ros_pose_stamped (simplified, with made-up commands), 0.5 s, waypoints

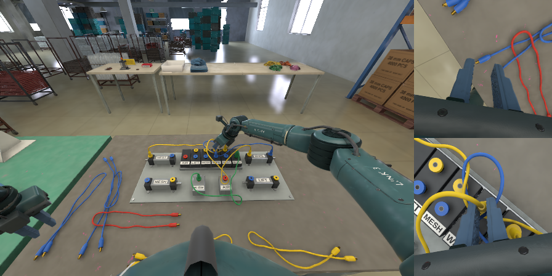R 655 -65 96, 33 40 -86, 78 -63 1, 11. L 269 450 152, -1 0 -100, 77 -64 -1, 24. Base. Head -2 39. Camera 115 -3 585, 78 -2 -63, -3 -100 0
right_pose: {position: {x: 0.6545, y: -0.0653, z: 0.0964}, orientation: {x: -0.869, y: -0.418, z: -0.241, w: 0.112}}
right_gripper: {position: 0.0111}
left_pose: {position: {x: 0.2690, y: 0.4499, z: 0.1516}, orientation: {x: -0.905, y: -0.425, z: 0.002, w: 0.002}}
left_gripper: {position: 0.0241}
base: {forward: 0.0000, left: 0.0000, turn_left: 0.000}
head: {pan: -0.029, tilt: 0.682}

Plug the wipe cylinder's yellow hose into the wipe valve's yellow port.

right_pose: {position: {x: 0.6533, y: -0.0678, z: 0.0956}, orientation: {x: -0.871, y: -0.418, z: -0.234, w: 0.111}}
right_gripper: {position: 0.0000}
left_pose: {position: {x: 0.2687, y: 0.4496, z: 0.1522}, orientation: {x: -0.905, y: -0.425, z: -0.001, w: 0.001}}
base: {forward: -0.0005, left: -0.0002, turn_left: 0.000}
head: {pan: -0.028, tilt: 0.682}
